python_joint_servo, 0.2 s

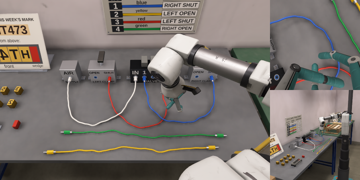R joints 67 72 -79 112 -124 88 107, 461 -421 954, 17 -35 -92, -38 84 -39, 44, tips 0 53 154, 14 7 200, -14 8 199. Torso joints 468. Base. Camera 40 -193 1594, 62 -7 -78, -13 -99 -2
arm.servo_j([1.165, 1.254, -1.377, 1.946, -2.156, 1.541, 1.865])
arm.gripper.move(0.044)
arm.move_thumb(0.000, 0.053, 0.154)
arm.move_index(0.014, 0.007, 0.200)
arm.move_middle(-0.014, 0.008, 0.199)
torso.move(0.468)
base.move(0.000, 0.000, 0.000)

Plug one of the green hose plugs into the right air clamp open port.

arm.servo_j([1.117, 1.379, -1.376, 1.970, -2.129, 1.526, 1.978])
arm.move_thumb(0.000, 0.053, 0.155)
arm.move_index(0.014, 0.008, 0.200)
